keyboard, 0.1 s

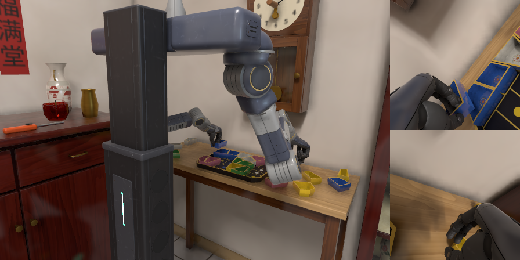R 446 387 1084, 6 100 2, 91 -7 40, 11, tips 15 34 124, 24 60 125, 6 60 125, -10 40 66, -22 39 59. L 107 372 1311, 3 93 37, -71 28 -64, 0, tips 15 -40 124, 23 -55 125, 7 -55 125, -10 -42 56, -22 -42 51. Base. Camera 452, 0 22 97, 100 -1 0

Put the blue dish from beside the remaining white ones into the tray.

R> d16 f2 s11 e2 j1 L> d5 s13 q1
